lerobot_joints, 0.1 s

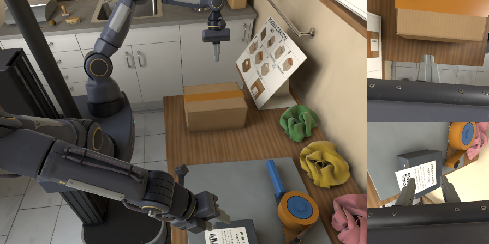R joints 101 22 72 112 -35 22 -105, 434 -467 1024, 60 -2 -80, 80 -3 60, 46. L joints 17 38 23 67 -14 78 -86, 564 226 1078, -1 -34 -94, -100 2 0, 0. Torso joints 563. Base. Camera 351 -725 1657, 4 71 -71, 99 -10 -5
{"right_j1.pos": 101.3, "right_j2.pos": 21.7, "right_j3.pos": 72.4, "right_j4.pos": 111.8, "right_j5.pos": -35.2, "right_j6.pos": 22.2, "right_j7.pos": -104.8, "right_grip.pos": 42, "left_j1.pos": 16.7, "left_j2.pos": 38.2, "left_j3.pos": 23.0, "left_j4.pos": 66.7, "left_j5.pos": -14.4, "left_j6.pos": 78.1, "left_j7.pos": -85.9, "left_grip.pos": 0, "t1.pos": 562.6, "forward.pos": 0.0, "left.pos": 0.0, "turn_left.pos": 0.0}

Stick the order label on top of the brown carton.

{"right_j1.pos": 119.6, "right_j2.pos": 24.4, "right_j3.pos": 84.4, "right_j4.pos": 115.0, "right_j5.pos": -23.7, "right_j6.pos": 19.2, "right_j7.pos": -122.1, "right_grip.pos": 42, "left_j1.pos": 16.6, "left_j2.pos": 38.2, "left_j3.pos": 23.0, "left_j4.pos": 66.7, "left_j5.pos": -14.4, "left_j6.pos": 78.1, "left_j7.pos": -85.9, "left_grip.pos": 0, "t1.pos": 561.6, "forward.pos": 0.0, "left.pos": 0.0, "turn_left.pos": 0.0}
